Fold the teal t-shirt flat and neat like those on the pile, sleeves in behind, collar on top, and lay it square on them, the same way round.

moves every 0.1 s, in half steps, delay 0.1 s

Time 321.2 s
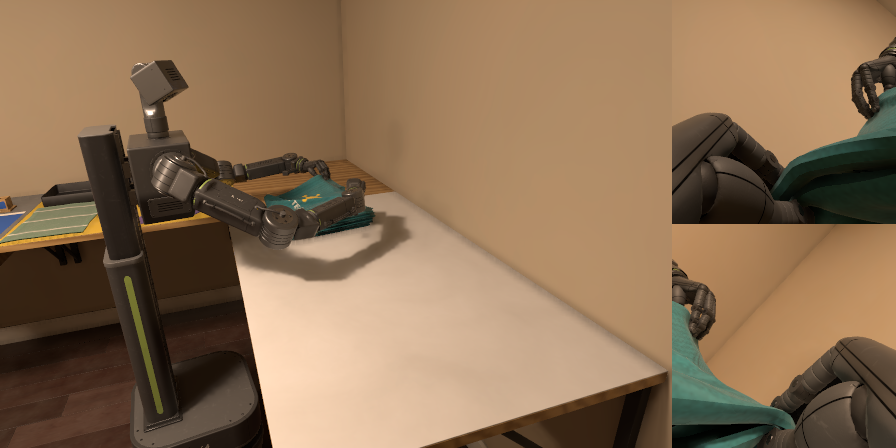C522 R508619616507565576505424565003t512528606i518543606m503543608r489540603l476540592e454607516 L483619674560565453449576540003t515471606i518455606m507457607r489459603l477460592e375612684

R519518506506504499500 L519516508497496494500e530498485
R517518508 L517518506e526498485
R515520508506502499500 L514520505498496496500
R510520505 L510520503498498496500
R508520503504502500500e491520529 L506520503
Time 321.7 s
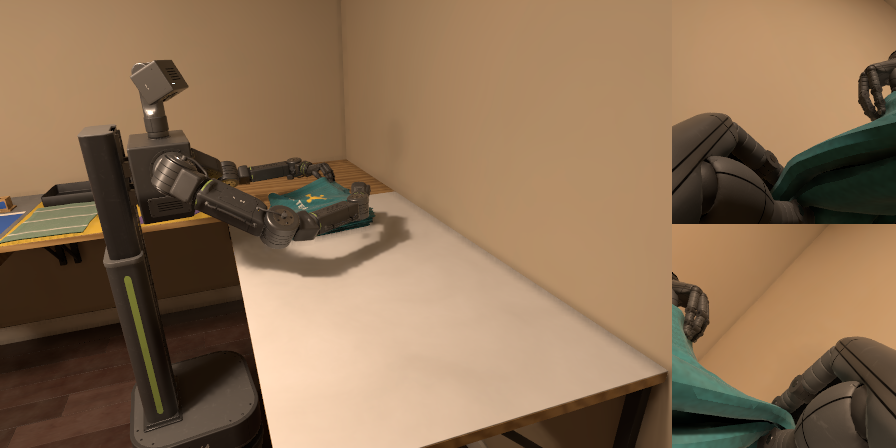C522 R512622617508563578506422562003t512528606i518543606m503544608r489540603l476540592e453609522 L487622675562562453450578538003t515471606i518455606m507457607r489459603l477460592e380612681

R504520500e491520527 L504520500498500498500
R502520500502502498500 L502520500
R500518498 L500518500498500498500
R498516500502500498500 L500516500
R498510498502500500500
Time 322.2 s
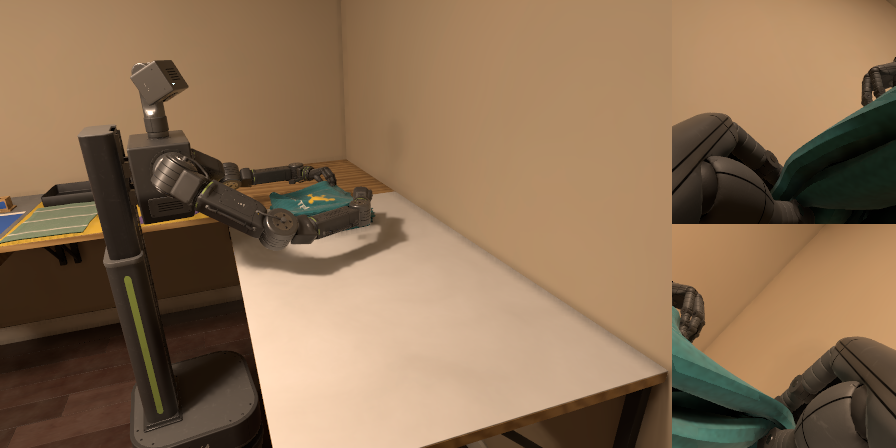C522 R514627618509561579507421560003t512528606i518543606m503544608r489540603l476540592e451613526 L488627676564561452451580536003t515471606i518455606m507457607r489459603l477460592e383614679

hold
hold
R498498500
hold
L498498498
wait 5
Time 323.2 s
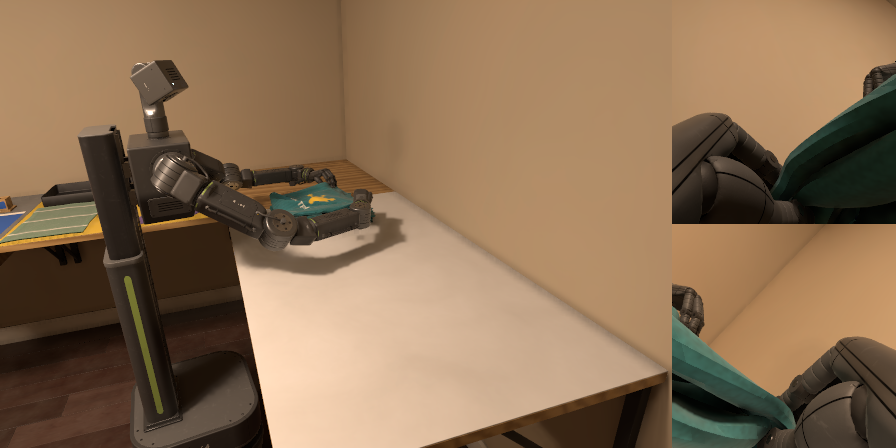C522 R514628618509560579507420560003t512528606i518543606m503544608r489540603l476540592e451614527 L489628676564560452452580536003t515471606i518455606m507457607r489459603l477460592e384614678

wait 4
Rt504533485i498485493m501488493r500501499l500502500 Lt502466483i498517492m497510494r500500499l499498500
Rt502516494i500502500m500501497r500508500l498510501 Lt499484493i499503498m497499497r500494500l497489501
Rt501494499i500515500m499514497r500518500l498519501 Lt498505498i500488499m497487499r499481499l498480501
Rt500486499i499517500m498517497r500519500l501523500 Lt498515499i499484500m498485499l500480500
Rt500483500i499516499m499515498r501513499l502516499 Lt498517499i500485499m498487499r501487499
Rt500489500i499510499r501507499l502507499 Li500490499m499490499r501492499l501493499
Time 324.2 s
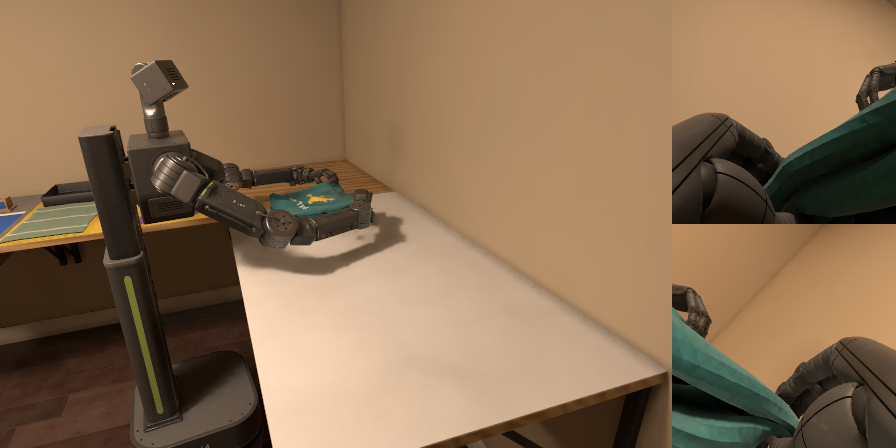C522 R514628618509560579507420560017t513525605i518554606m503555606r489555603l475557593e451614527 L489628676564560452452580536016t513474605i518445606m504446606r488445603l475443593e384614678

Rt500497500i500504499m500503500r501505499l501503499 Lt500504500i500497499l501496499
Lm500497500
Rr500502500 Lt500499500
Lt500499500
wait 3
L496500498
hold
R498500498
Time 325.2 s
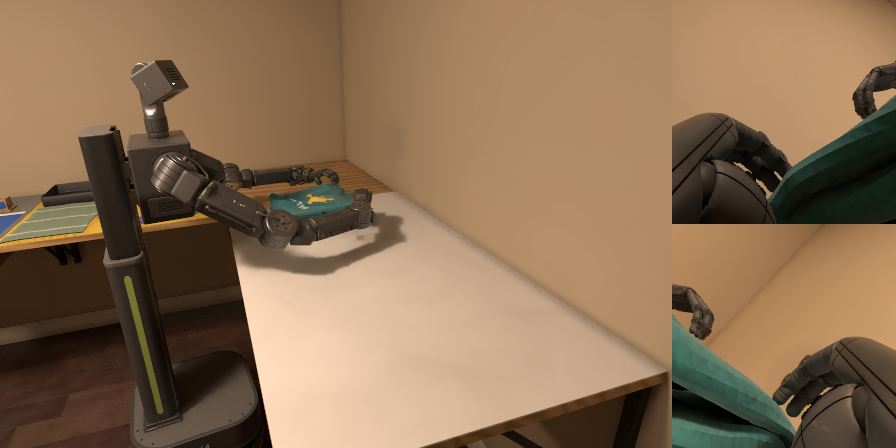C522 R514628618509560579507420560036t513515605i518563605m503563605r490564602l477565591e451614527 L489628676564560452452580536036t513485604i518437605m503436605r489437602l476435591e383614678

hold
hold
hold
L498498498500498500500
hold
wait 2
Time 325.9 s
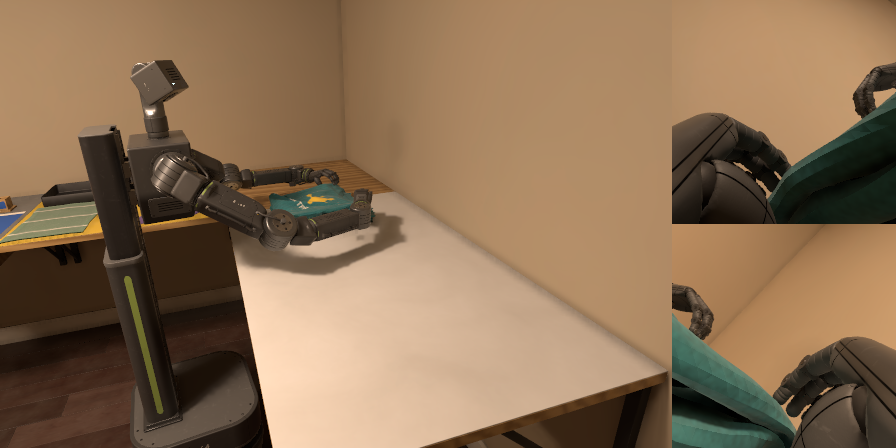C522 R514628618509560579507420560036t513515605i518563605m503563605r490564602l477565591e451614527 L489628676564560453452580536036t513485604i518437605m503436605r489437602l476435591e383614678

R499498494 L496500504
R499500490 L493500507
R502500484 L491500511
R502500480 L488498515500502500500
R504500476 L486498517
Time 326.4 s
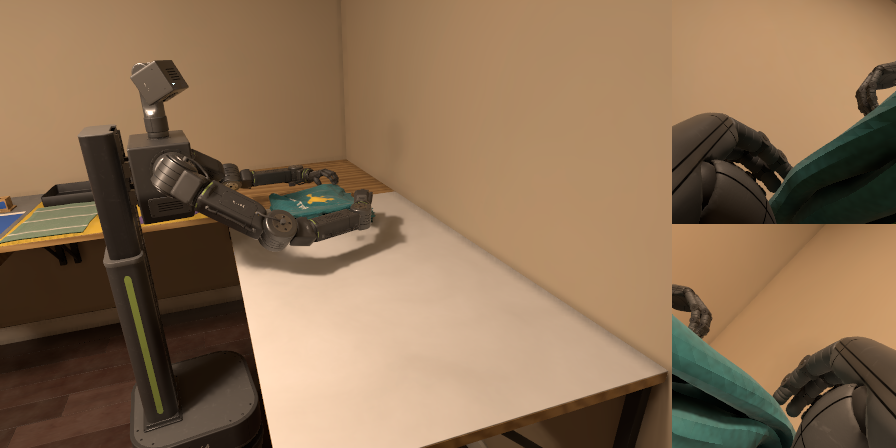C522 R515628617509560579507420560036t513515605i518563605m503563605r490564602l477565591e451614526 L488629677565560453452580535036t513485604i518437605m503436605r489437602l476435591e383614678

R503500474 L486498519
R503498474498500500500 L484498520
R503496474 L482498520
R501496472498500502500 L482496520502500502500
R501496472 L480496518
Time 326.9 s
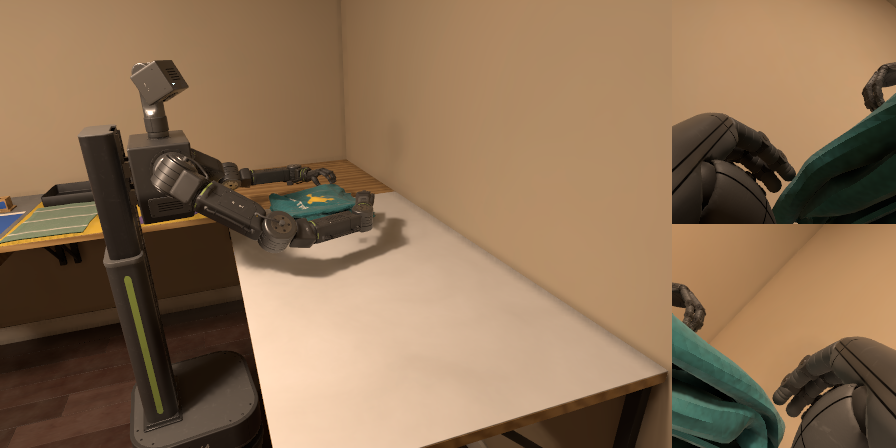C522 R516628612509561579507421560036t513515605i518563605m503563605r490564602l477565591e451614523 L485629682564560452452580536036t513485604i518437605m503436605r489437602l476435591e382613680

R499494474498500500500 L480494516
R499494476498500500500 L480494514
R498494480 L483494512
R496494481 L485494508
hold
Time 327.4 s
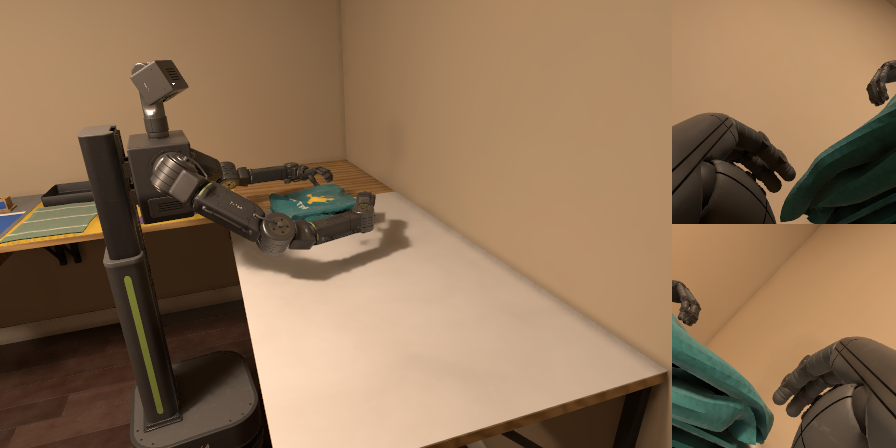C522 R516628607509562578507421561036t513515605i518563605m503563605r490564602l477565591e451613519 L482628685563561453451579536036t513485604i518437605m503436605r489437602l476435591e380613681

hold
hold
hold
R493490489496502500500 L488490503504498504500
R490480481492502501500 L479480506505498509500
R485470470488504501500 L469470509509496511500
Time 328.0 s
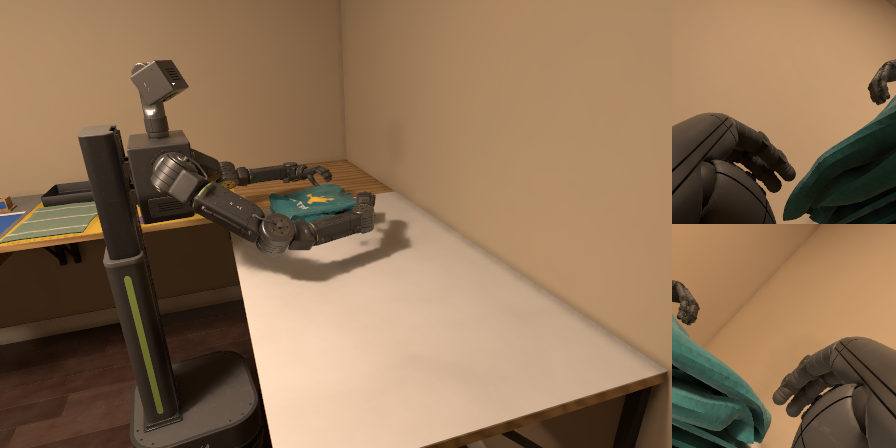C522 R516627606509562578507422562036t513515605i518563605m503563605r490564602l477565591e450613518 L481628686563561453451579537036t513485604i518437605m503436605r489437602l476435591e378613682

R481464466486504503500 L463464510509496511500e452478535
R480462464484504502500 L461460510511494513500
R478458463484504502500 L459458510510494515500
R474454465482506502500e505446434 L457454504510494517500
R467450468479506504500 L456450495510492517500
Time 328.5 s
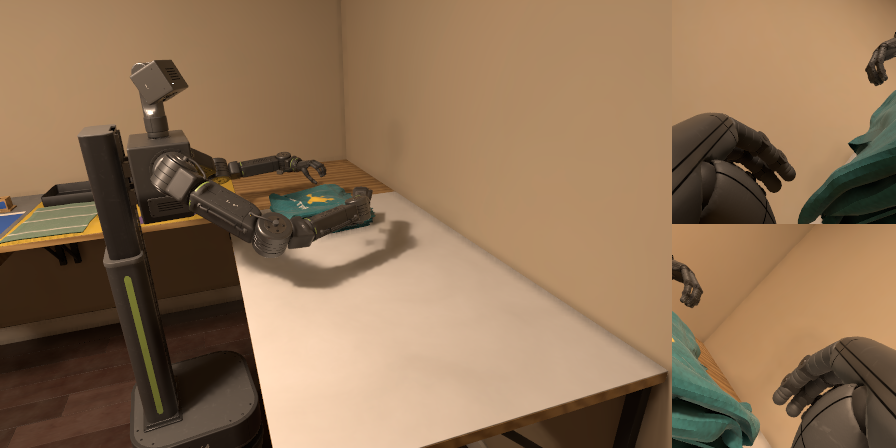C522 R513621599510570571510428569036t513515605i518563605m503563605r490564602l477565591e450608506 L474621688559570459443572540036t513485604i518437605m503436605r489437602l476435591e368609689

R463446470479508504500 L455446487512492517500
R459442472479510506500 L454442483512490519500
R455440473477512506500 L450438481512490521500
R453436473477512508500 L450436481510488521500
R450434475477512508500 L448432478510488521500
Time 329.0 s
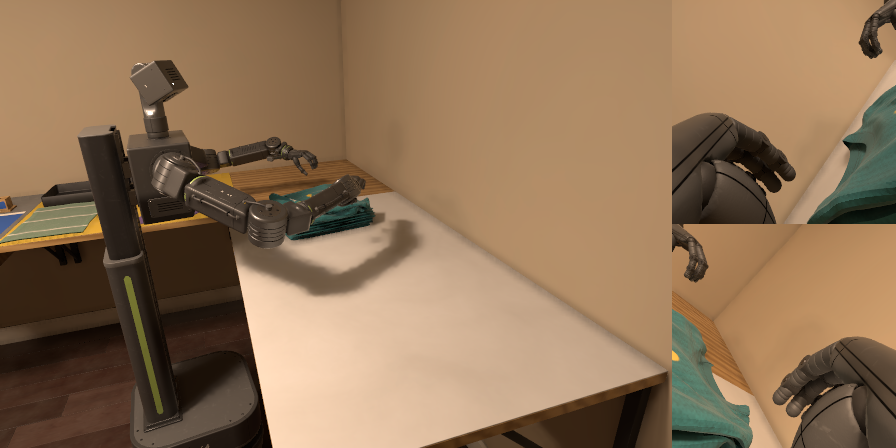C522 R506611593512580559517440578036t513515605i518563605m503563605r490564602l477565591e451594492 L465611687551580469431560541036t513485604i518437605m503436605r489437602l476435591e356600697

R448430474475512507500 L448432478512488521500
R446430476475512507500 L446430478512488523500
R446428476475514507500 L446430478512488523500
R444428478475514509500 L444430476511486525500
R444428478475514509500 L444430476512486523500
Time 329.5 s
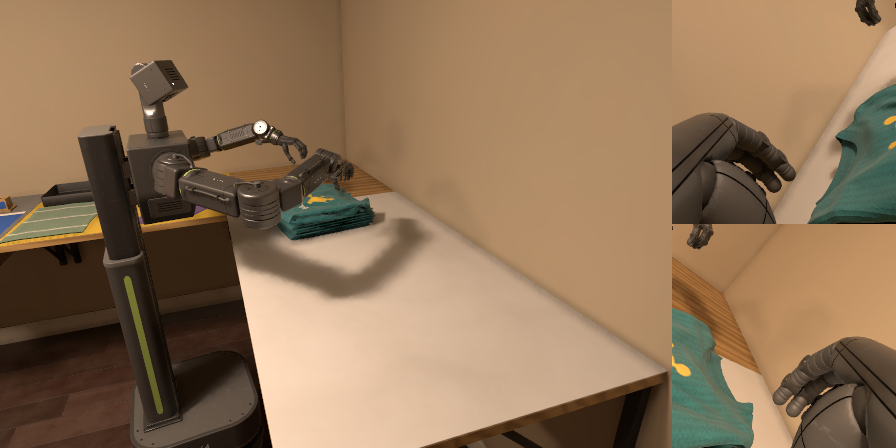C522 R496598588513589543526455585036t513515605i518563605m503563605r490564602l477565591e449579484 L455598683540589480420545539036t513485604i518437605m503436605r489437602l476435591e347587701

R442432480475512509500 L444432476512486523500
R442434482475512509500e500450502 L446432476510488523500
R442436482477512510500 L446434476508488523500
R443438484479512510500 L446438474508488523500
R446440482481512510500 L448442474506488521500
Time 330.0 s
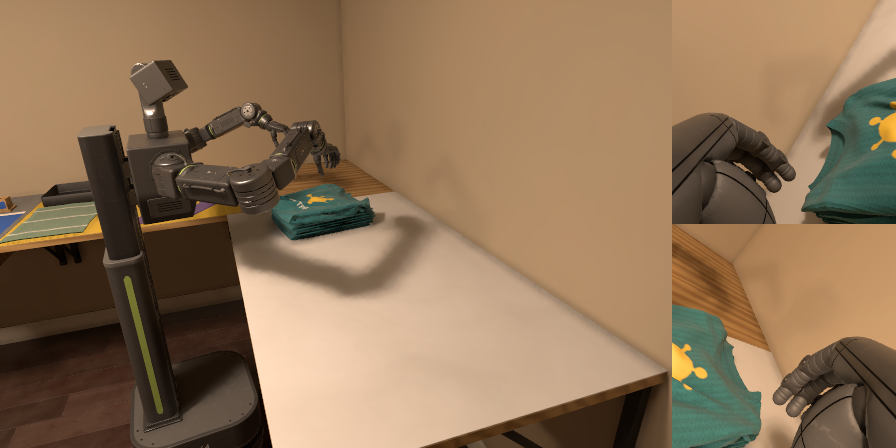C522 R485585583511596526537472589036t513515605i518563605m503563605r490564602l477565591e448569483 L443584678526596490410528533036t513485604i518437605m503436605r489437602l476435591e344578702

R445442484481512510500 L451444473506490521500e510466503
R447446484483510508500e505472511 L453446473506490519500e508460501
R449448485483510508500e504460517 L455448471506490519500e506456499
R453452485483508508500e501458512 L457452473506490517500e506456499
R455454485485508508500e495448510 L461454472504492517500e500444496
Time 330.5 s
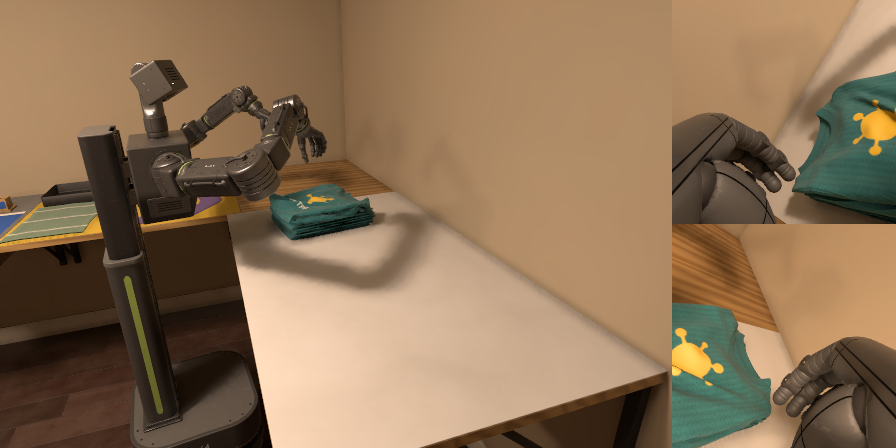C522 R474573580506599513545486588036t513515605i518563605m503563605r490564602l477565591e448562485 L433573673513599496405514527036t513485604i518437605m503436605r489437602l476435591e345572702

R457460487485508506500e493448509 L463458474505492515500e491434493
R459464490487508507500e489448507 L466462476503494514500e483428490
R463466490489506507500e487450507 L468466481503494512500e479432488
R467470490489506505500e487454505 L472468483503494510500e479440488
R479478494494504503500e490468503 L479478488e485458490
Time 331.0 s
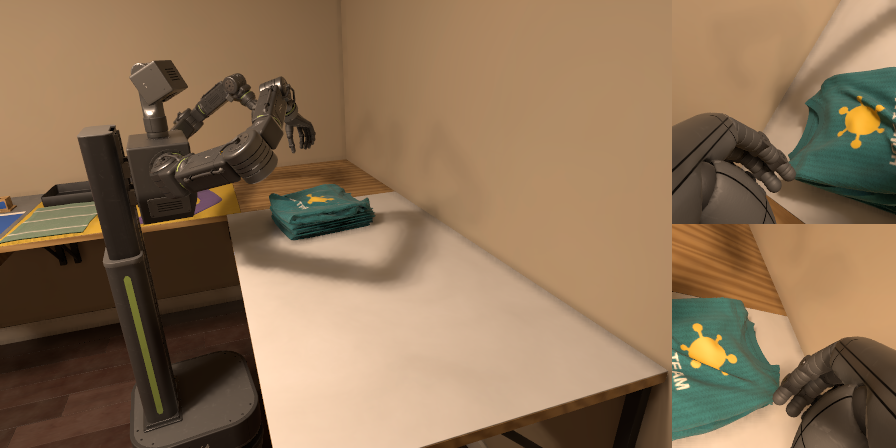C522 R466565577502600503551497586036t513515605i518563605m503563605r490564602l477565591e447551486 L426566669503600499402503522036t513485604i518437605m503436605r489437602l476435591e343559701

hold
R496496498
hold
R498500498
hold
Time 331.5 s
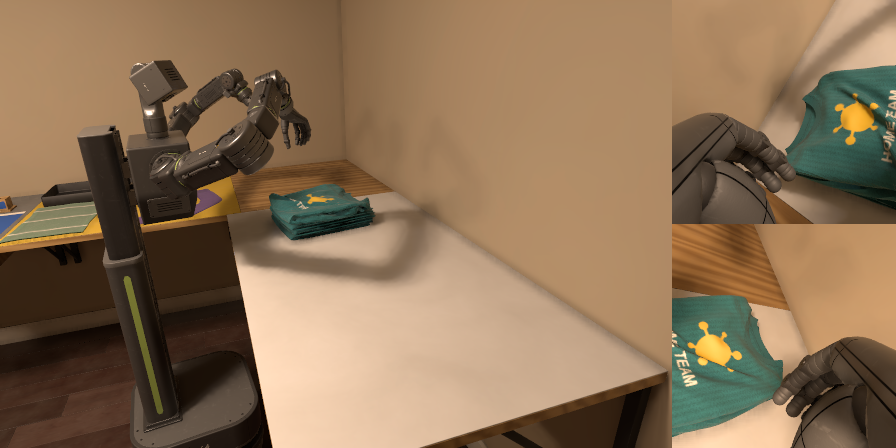C522 R463563576500600500552500585036t513515605i518563605m503563605r490564602l477565591e445547486 L423563667500600500402500520036t513485604i518437605m503436605r489437602l476435591e341554700

hold
hold
hold
R496500498 L496500498
hold
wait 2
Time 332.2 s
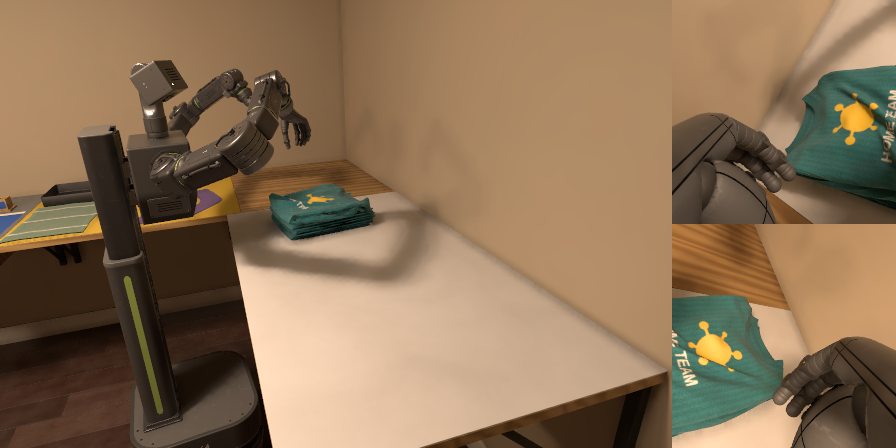C522 R463563576500600500552500585036t513515605i518563605m503563605r490564602l477565591e445547486 L423563667500600500402500520036t513485604i518437605m503436605r489437602l476435591e341554700

L498498500
hold
Lt504498500i500497500
Lt524486498i501483499m500491502r500496501l500499500
Lt541468488i502464493m500472502r499483501l498492499
Lt540452474i504451480m500447490r498465496l494480495
Lt518445463m501448481r497453484l492472488
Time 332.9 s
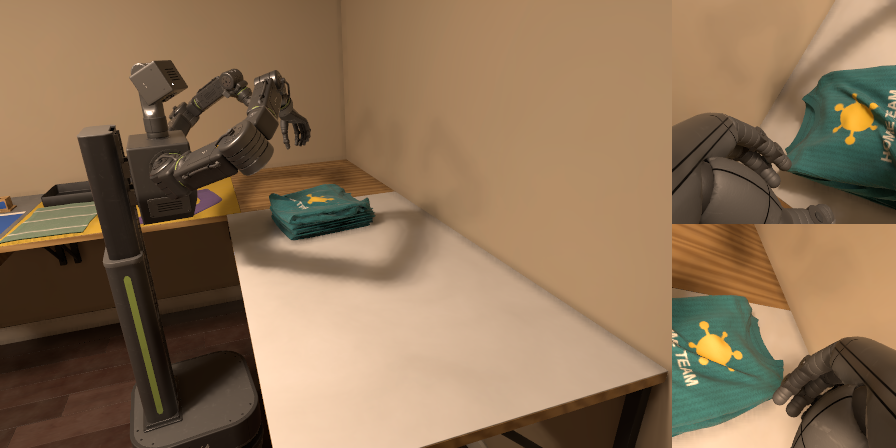C522 R463563576500600500552500585036t513515605i518563605m503563605r490564602l477565591e445547486 L423563667500600500402500520038t536473603i519419604m503426607r489431603l476433591e341554700

Lt496456467i502482487m501469484r498464484l493473483
Lt487475482i501494495m501489491l496484489
Lt489490494i501495495m500494493r499492493
Lt494496498r499494494l499496495
Rt504502500i500503501 Ll500498498
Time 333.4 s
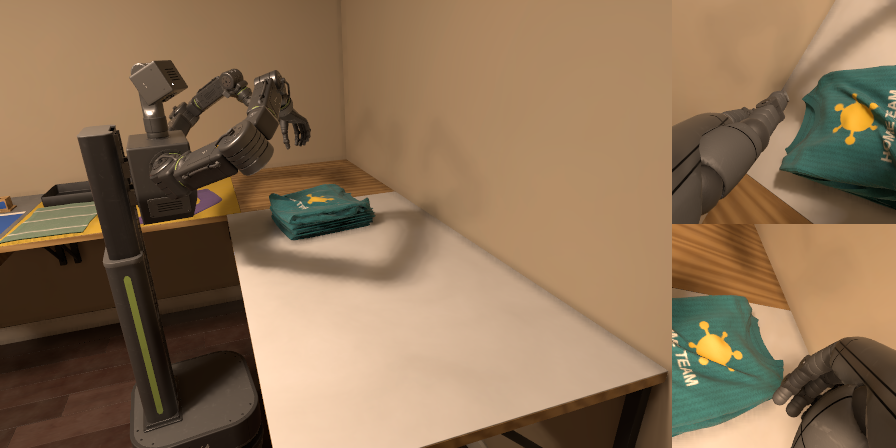C522 R463563576500600500552500585036t513515605i518563605m503563605r490564602l477565591e445547486 L423563667500600500402500520024t550415564i522382584m504375590r486383587l467400575e341554700

Rt523512498i501513500m500511502r500504501 Ll500498497
Rt541531488i503538492m500533501r499515501l497508499 Li500500499l500499498
Rt540547474i504547482m500550491r497541493l494520495 Ll499498498
Rt519555464i503537480m501551480r496545486l491529487 Ll499498498
Rt496545468i502519485r497535484l493527483 Li500501500
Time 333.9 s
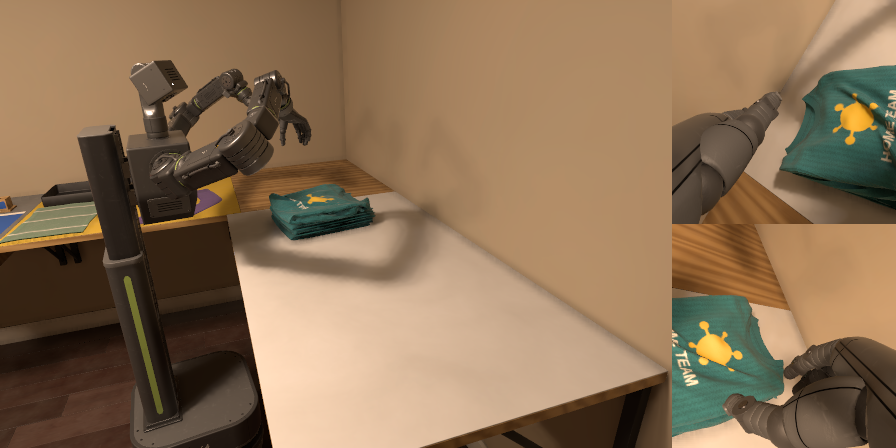C522 R463563576500600500552500585041t545533600i519589603m503585608r489574604l476570591e445547486 L423563667500600500402500520024t547413562i522380583m504371585r485378582l467398574e341554700

Rt487527480i501508493r499517489l496515488 Ll500499498
Rt492510493i501505495m500505494r499508493l498508493 Li500497497l500499498
Rt493504498i501503496r500505494l499505496 Ll500500499
R502506502r500503496 L502506496l500500501
R505516509502500498500r500503496e498498500 L509516495498500498500i500500499e498498502
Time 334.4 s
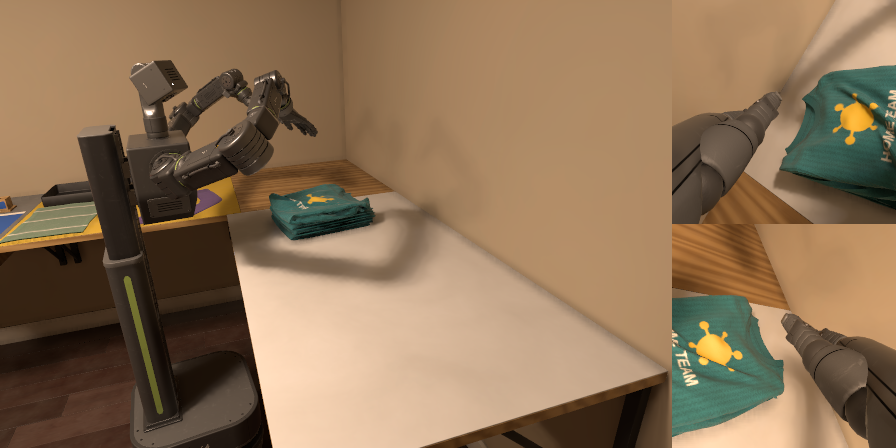C522 R463563576500600500552500585025t550586563i522619583m504628586r485619585l467602573e445547486 L423563667500600500402500520024t547413562i522381584m504371585r485378582l466396570e341554700

R508530517506500497500i500501500e498500498 L517530494499500494500i500500499e496502500
R512540521509498495500e500504498 L523538492497500492500
R511546525511498495500 L527546491497502490500i500501500l500500499
R515552528511498495500 L531552491497502488500i500497497l500499499
R517558532511498493500i500501499 L535558490497502486500l500500499
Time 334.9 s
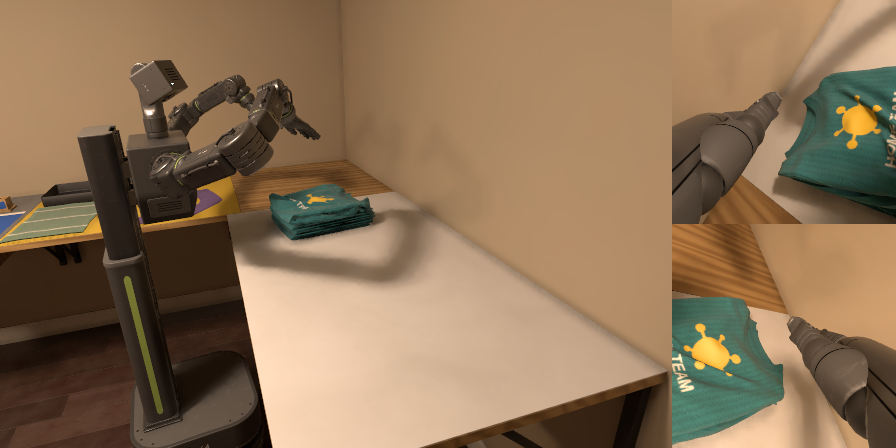C522 R464568579502600503552497585025t546587562i523621581m504629585r485621582l467603572e445548486 L426568666503600499402503520023t547413562i522382585m504371585r485378582l467397572e340555700

R519562534513498493500i500501498 L539562490497502486500
R520566538513498491500 L539566488497502486500i500500499l500501501
R520570538515498492500 L541570488495502485500i500500499
R522574541515498492500i500501499 L544574486496502483500
R522576541515498492500 L546576487496502481500i500501500
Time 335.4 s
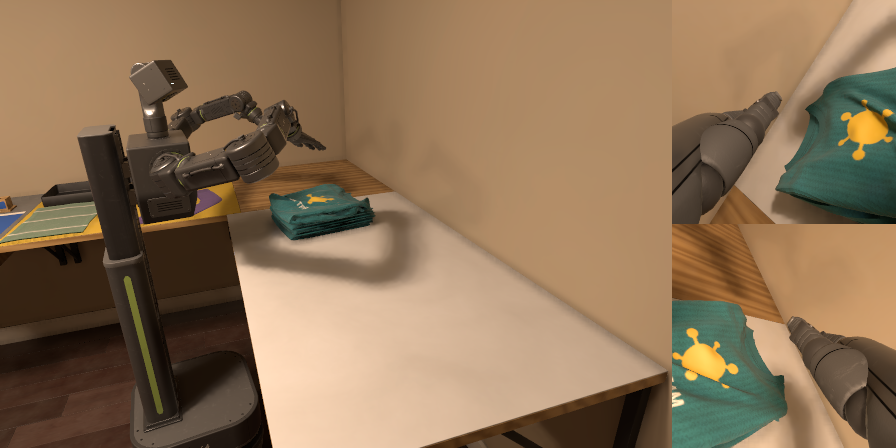C522 R469581587507599512550487585024t546587562i523620582m504629585r485622581l467603572e448553487 L435581664513599497403513522024t547413562i522382585m504371585r485378582l467397571e341559701

R524578541515498492500 L548578487496502481500i501497496
R524580543515498492500i500501498 L548580487496502481500
R526582543517496490500 L550582487496504481500
R526582543517496490500 L550582487496504481500
R526582543517498490500i500501499 L549582489496502481500i500498497
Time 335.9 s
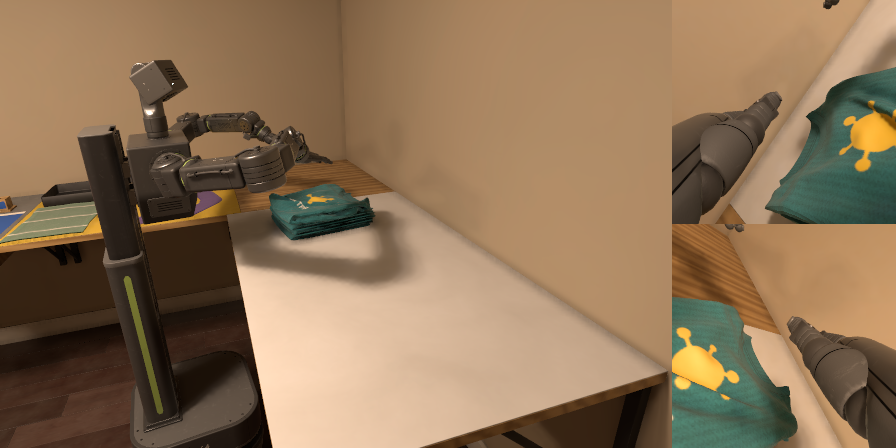C522 R474596595511597521548476584025t546587562i523621581m504629585r485622581l467603572e453562491 L445596662523597494405524522024t547413562i522382585m504371585r485378582l467397572e345564702

R526582543515498492500 L549582489496500481500i500501500
R527580545515500492500 L551580489496500483500
R529578547515500492500i500501498 L554578488496500483500i500497496
R529574547515500492500 L556574486498502484500
R527572545513500491500 L554572488498500484500
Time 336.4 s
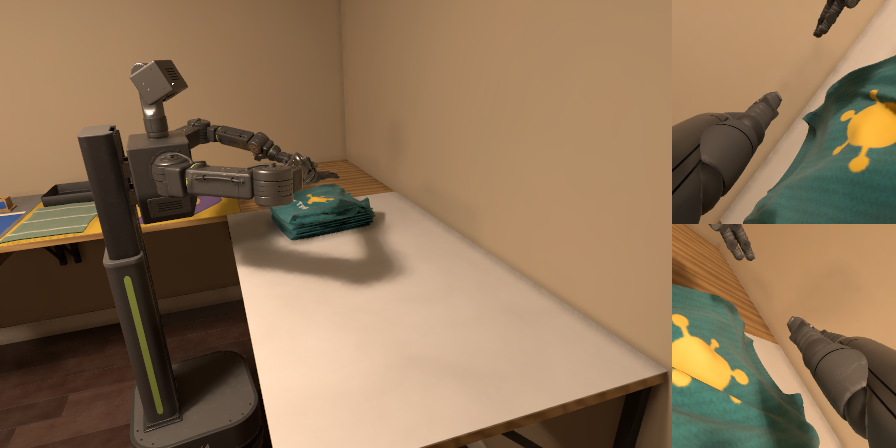C522 R480614606517593532545463582025t546587562i523621581m504629585r485622581l467603572e457574498 L457614660535593491410537523023t547413562i522384587m504371585r485378582l467397572e354570702

R524568539513500491500i500501499 L547568489497500486500
R521564532513500493500 L537564492497498486500
R514562522511500493500e496562522 L525560495497500488500i500501500
R507558513509502495500i500502498e493554513 L514558497497500490500i500498497
R502554504 L506554499
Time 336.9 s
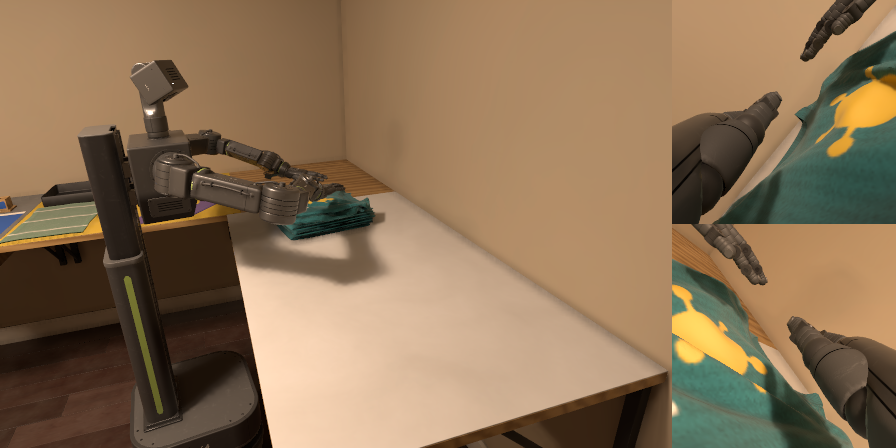C522 R485626614521589540542455579025t546587562i523621582m504629585r485622581l467603572e457588504 L466626658543589489413545522024t547413562i522382584m504371585r485378582l467397572e361582700

R500550502 L500550498
R500540500 L498540498
hold
R498510498
hold
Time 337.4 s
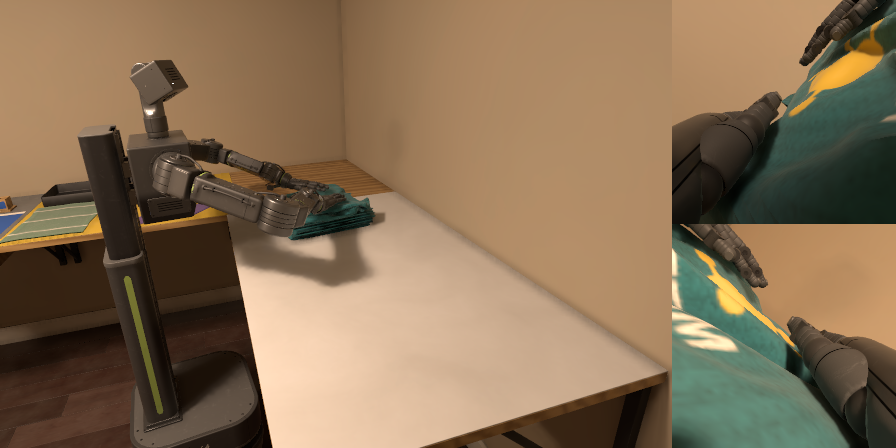C522 R486637615523588542542452577025t546587562i523621581m504629585r485622581l467603572e456595505 L467637658546588488415548522024t547413562i522382585m504371585r485378582l467397572e362590699

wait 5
R500498500 L500498500
hold
hold
hold
hold
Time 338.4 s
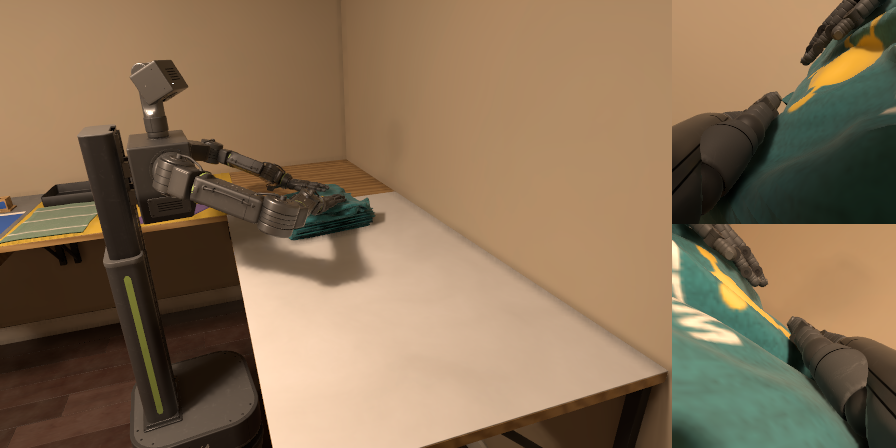C522 R486638615523588542542452577025t546587562i523621581m504629585r485622581l467603572e456595506 L468637658546588488415548522024t547413562i522382585m504371585r485378582l467397572e362591699

L498500498
R498500498 L498502498
R498504498 L498506498
R498508498 L498508498
R498510498 L498510498
R498512498 L498512498
R496512498502498498500 L498512498
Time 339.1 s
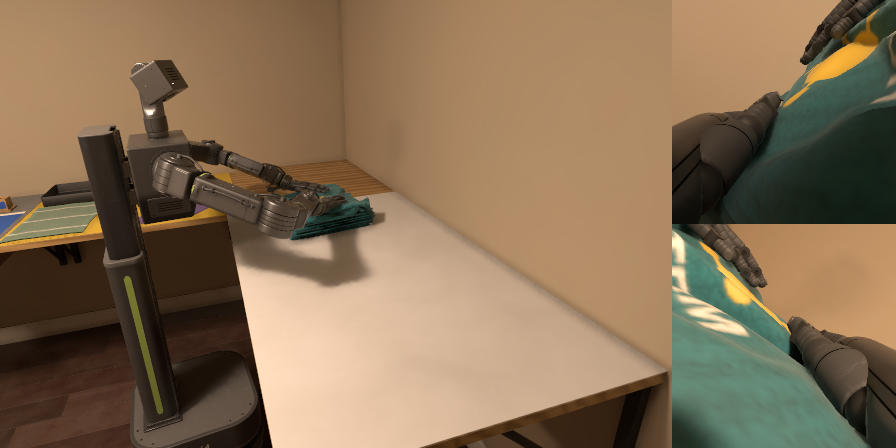C522 R486639615523588542542452577025t546587562i523621581m504629585r485622581l467603572e456596506 L468639658546588488415548522024t547413562i522382585m504371585r485378582l467397572e362592698

R496512498 L498514498500500498500
R498512498 L500512498
R498512498500500500500 L498512498
R498512500 L498510498
R498508500 L498508500
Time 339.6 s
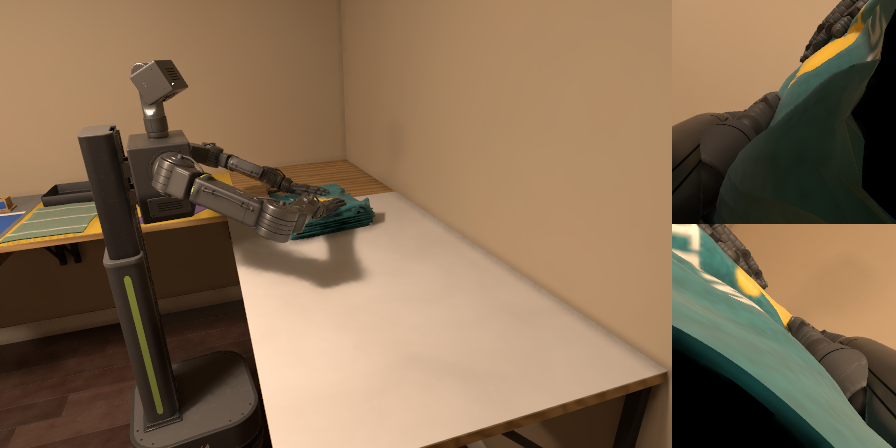C522 R486642615523587543541451577025t546587562i523621581m504629585r485622581l467603572e455599505 L468642658547587488415549522024t547413562i522382585m504371585r485378582l467397572e362594698

R498506500 L498506500
Rt501500500
hold
L500500498
hold
Lt499500500
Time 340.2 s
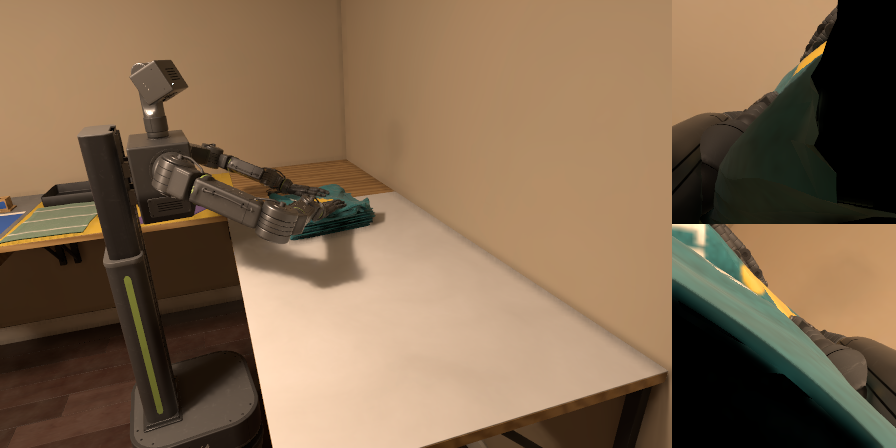C522 R486643615523587543541451577025t547587563i523621581m504629585r485622581l467603572e454599506 L468643658547587488415549522024t547413562i522382585m504371585r485378582l467397572e362595697

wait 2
Rt499500500
hold
Li500501500
Li501498497
hold
Li501496495
hold
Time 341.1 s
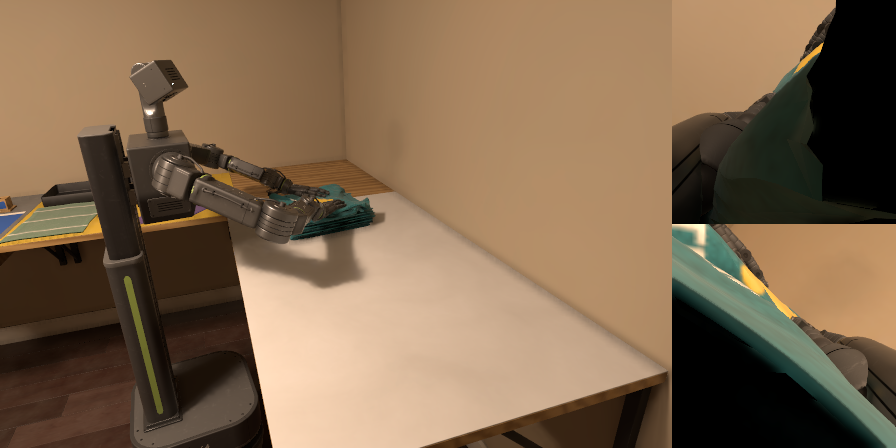C522 R486643615523587543541451577025t546587562i523621581m504629585r485622581l467603572e454599506 L468643657547587488415549522023t546413562i522383586m504371585r485378582l467397572e362595697

Rt501500500 Lt501500500
Li500501500
Lt499500500i500498497
hold
Lt498500500
Lt498499500
Lt498499500
hold
Rt499501499 Li500501500
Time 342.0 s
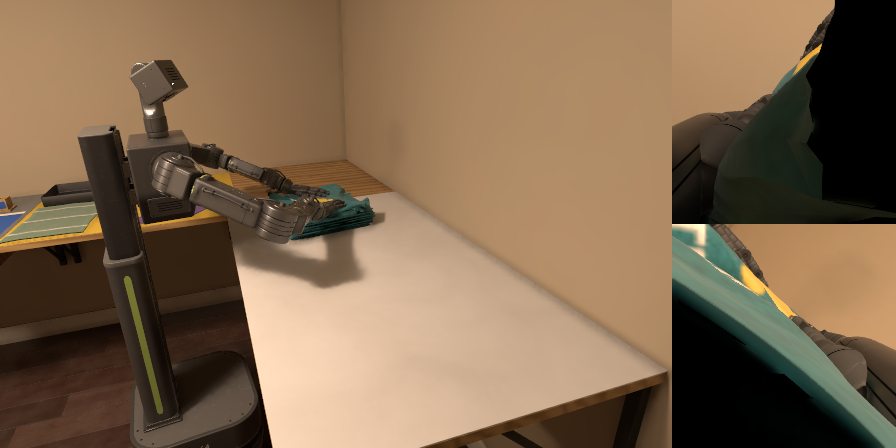C522 R486643615523587543541451577025t547587563i523621581m504629585r485622581l467603572e454599506 L468643658547587488415549522023t543412562i522382584m504371585r485378582l467397572e362595697

Lt499500500i500498497
hold
Li501496495
hold
Rt500499501
Li500498497
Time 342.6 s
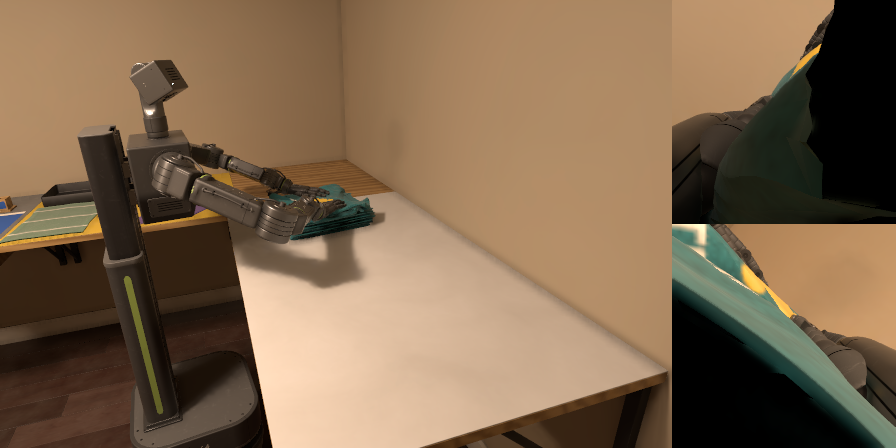C522 R486643615523587543541451577024t546588562i523621581m504629585r485622581l467603572e454599506 L468643658547587488415549522023t542412562i522382584m504371585r485378582l467397572e362595697

Li500501500
hold
Li500497496
hold
Li500495494
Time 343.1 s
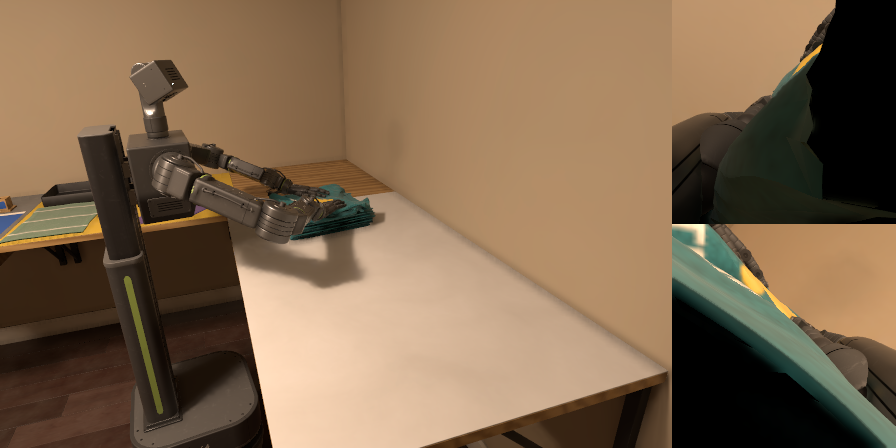C522 R486643615523587543541451577025t546587563i523621581m504629585r485622581l467603572e454599506 L468643657547587488415549522022t542412562i522383586m504371585r485378582l467397572e362595697

Li500497496
Li500501500
Li500501500
Li500501500
Rt501500500 Li501496495
L498500500i501495494
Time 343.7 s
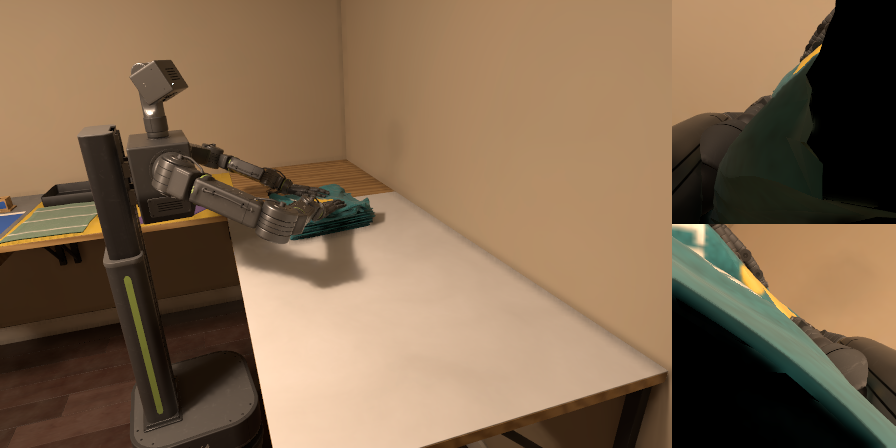C522 R486643615523587543541451577025t546587563i523621581m504629585r485622581l467603572e454599506 L468643657547587488415549522021t542412562i522384587m504371585r485378582l467397572e362595697

R498502498 L498502500i501495493
R498504498t499500499 L498504500i500497496
R498506498 L498506498i500501500
R498506500 L498506498
R498508500 L498506498
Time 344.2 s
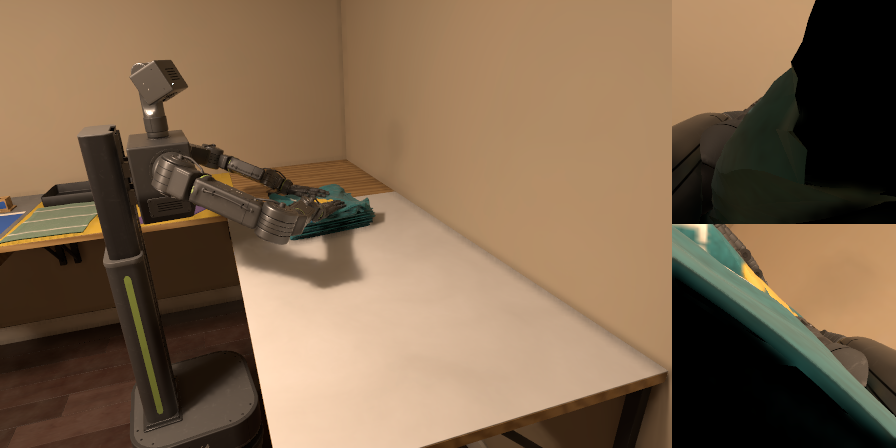C522 R486643615523587543541451577025t546587562i523621581m504629585r485622581l467603572e454600506 L468644658547587488415549522023t542412562i522382584m504371585r485378582l467397572e362596697

Rt497501501 L498506500i501496495
R500506500t496501501l500500499 L498506500i501495493
R500506500t495502501l499500498 L498508500i501495493
R500508500t498501500l499500498 L500508498i500499497
R500508498l500500499 L500508498i500499496
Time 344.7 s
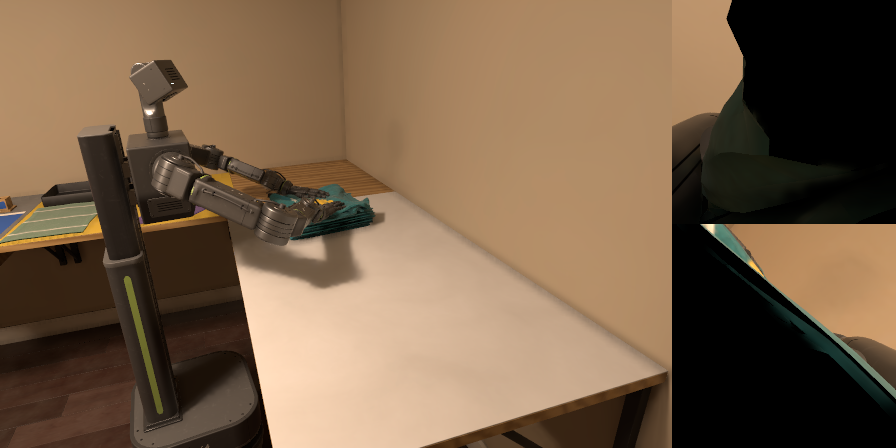C522 R486644615523587543541451577024t543588563i523621581m504629585r485622581l467602573e454601506 L468645658547587488415549522023t542412562i523381583m504371585r485378582l467397572e362596697

R500508498t501499500i500500499l500500498 L500506498i500498496
R500508498t501499500i500500499m500500501l500500498 Li500497494
Ri500500498l499503494 Li500499499
Rt499500500i500501498l499504492 L500504498i500502503
Rt501500500i500501497l499504491 Li500502503
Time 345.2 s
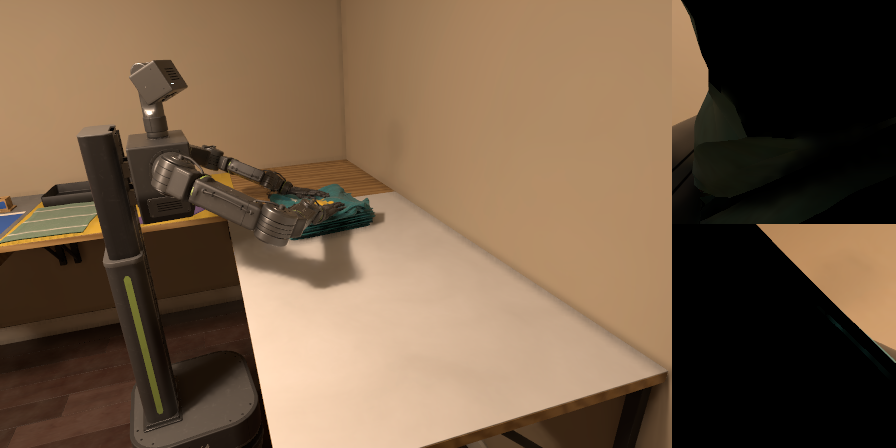C522 R486645615523587543541451577024t542588562i522621581m504630585r485622581l467603572e454601506 L468646658547587488415549522024t542412562i522378578m504371585r485378582l467397572e362597697

Rt501500500i501501497m500499501l499503493 Li500501502r500501500
Rt501500500i501502496l500501499
Rt499500500i501502494m500499501l500498504
Ri501503493l501498505
Ri501502494m500498501
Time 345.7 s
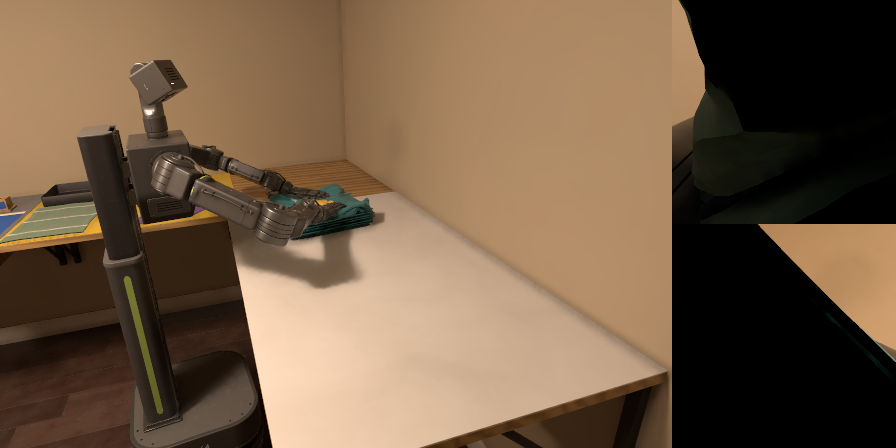C522 R486645615523587543542451577025t542588562i523622579m504629585r485622581l466605568e454601506 L468646657547587488415549522024t542412562i522379581m504371585r485378581l467397572e362597697

Rt501500500i500499501l501499503
Ri499498505 Lr500500501
Ri499497506m500499502l500498502
Rt499500500
Rt500499500
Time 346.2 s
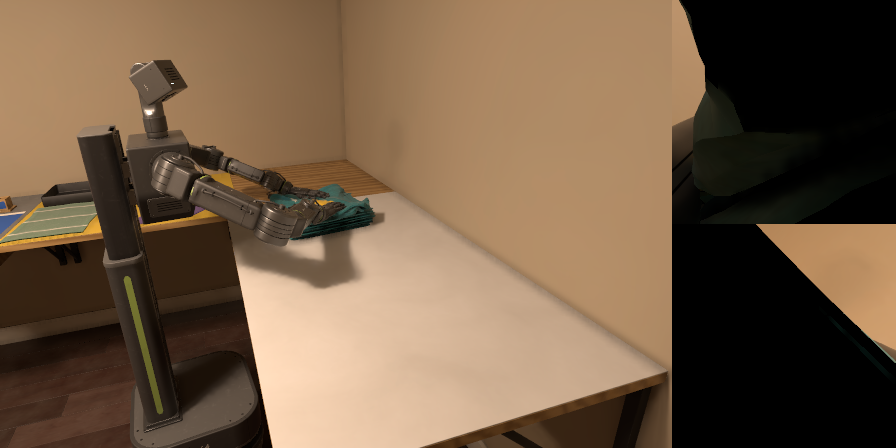C522 R486645615523587543541451577024t543588562i523622580m504629585r485622581l467603572e454601506 L468646657547587488415549522024t542412562i522379581m504371585r485378581l467397572e362597697

Ri500499502
R500500498 L500498500
R500488500t501500500 L500486500
R500474500i499498502 L500472500
R500462500498502500500i499499501 L500460500l500500499
